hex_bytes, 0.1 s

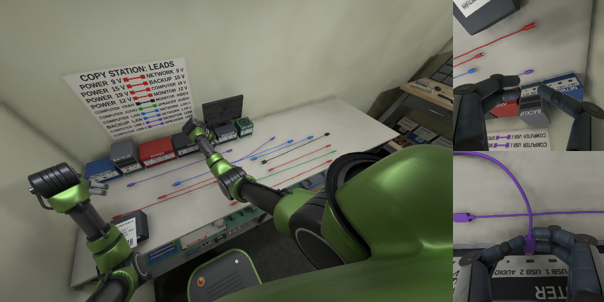R -103 715 595, 0 100 2, -89 1 -45, 9, tips 0 -12 128, 12 13 130, -12 14 130. L -516 571 267, 2 96 30, -100 0 6, 25, tips 0 22 130, 12 -20 131, -12 -20 131. Base. Head -24 50. Camera 1601, 0 77 64, 100 0 0

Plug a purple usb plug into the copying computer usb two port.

7F17FC810800800800FFF800800800800800800800800800800800800800800800CD7800800800800800800800800800800800800800800
